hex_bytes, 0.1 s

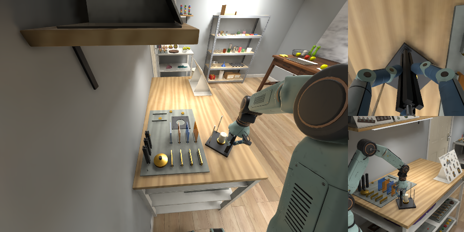R 321 537 391, -2 100 0, -86 -2 52, 17, tips 0 -15 145, 17 8 146, -13 8 146. Base. Head -5 41. Camera 657, 0 66 75, 100 0 0

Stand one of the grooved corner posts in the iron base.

8087F7827800800800FCB800800800800800800800800800800800800800800
